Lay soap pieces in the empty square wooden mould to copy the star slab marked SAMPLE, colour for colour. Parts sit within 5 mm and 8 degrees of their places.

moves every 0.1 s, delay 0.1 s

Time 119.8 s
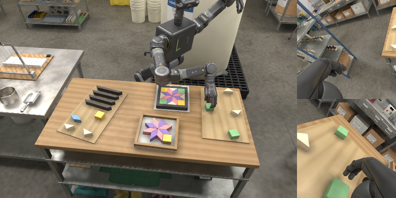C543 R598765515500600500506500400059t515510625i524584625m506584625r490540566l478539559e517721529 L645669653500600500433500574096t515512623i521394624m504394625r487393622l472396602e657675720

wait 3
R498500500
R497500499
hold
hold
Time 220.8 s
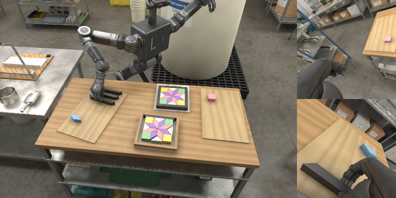C543 R415771533500600500463500407014t515533624i523562625m506561626r490541558l479540553e384698620 L598668658500600500433500574096t515512623i521394624m504394625r487393622l472396602e610675725

R511460489500496500500e503488497
R519462482500491500500t501519493r499501499l500501499e501492488
R525474477500485500500e500497481
R527488476500481500500e500500476
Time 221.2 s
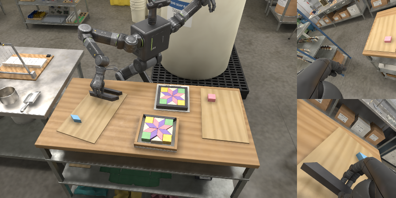C543 R418758530500600500468500405014t515533624i523562625m506561626r490542557l478541552e385694619 L598668659500600500433500574096t515512623i521394624m504394625r487393622l472396602e610675725

R528496475500479500500e500503474
R527498475500479500500e500505474
R527498475500478500500e501506472
R527499476500479500500e501507473
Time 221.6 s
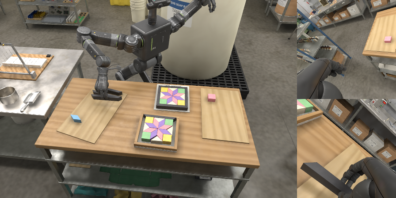C543 R428755521500600500494500400014t515533624i523562625m506561626r490542556l478542551e385695609 L598668658500600500433500574096t515512623i521394624m504394625r487393622l472396602e610675725

R527499476500479500500
R527499476500479500500
R527499476499479500500
R527499476499479499500
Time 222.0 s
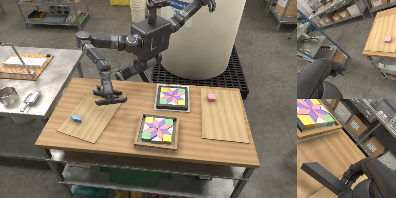C543 R438755511499600501522501402014t515533624i523562625m506561626r490542556l478542551e386697597 L598668658500600500433500574096t515512623i521394624m504394625r487393622l472396602e610675725

R527499476500479499500
R527498476500479500500
R527499476500479500500
R527499476499479500500t500519494m500489495r500501499
